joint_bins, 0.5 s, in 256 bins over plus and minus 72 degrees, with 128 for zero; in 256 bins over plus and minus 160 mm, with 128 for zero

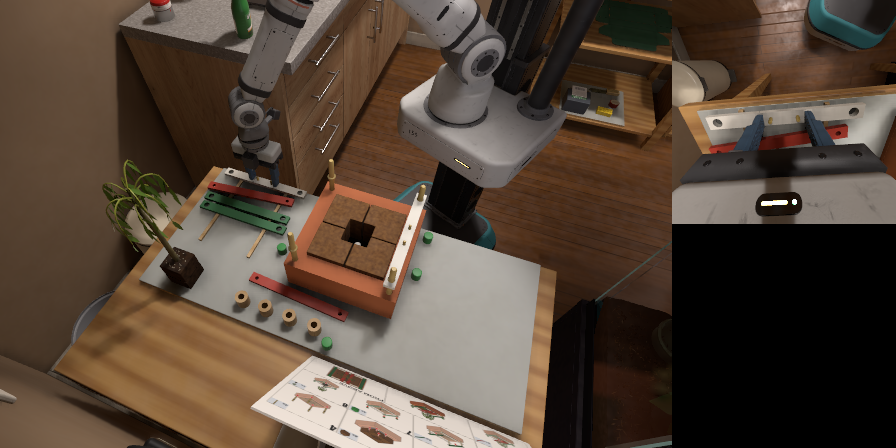R joints 27 43 106 0 31 -51, 529 -238 43, 0 0 -100, -41 91 0, 58. Torso joints 489. Camera 857 387 797, -39 -42 -82, -72 70 -1

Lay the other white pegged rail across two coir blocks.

128 129 128 126 128 130 42 128
